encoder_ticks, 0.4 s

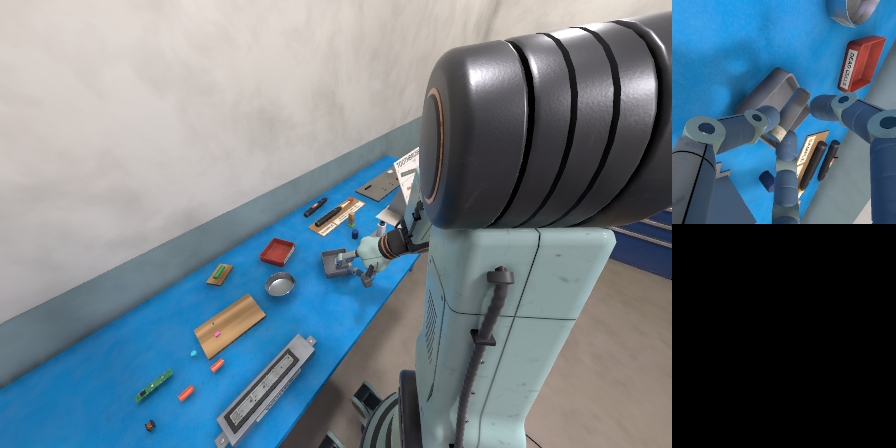R joints 57 -2 143 -105 -47 72, 289 -189 104, 62 16 -77, 78 -19 59, 23, tips 0 -13 146, 26 15 146, -13 10 149. Torso joints 201. Base. Camera 34 147 610, 52 -57 -64, -74 -67 0
2693,2027,3672,854,1509,2862,23,0,-13,146,26,15,146,-13,10,149,201,0,0,2048

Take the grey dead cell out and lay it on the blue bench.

2653,2121,3663,775,1463,3093,9,0,-8,145,27,15,146,-9,5,147,201,0,0,2048
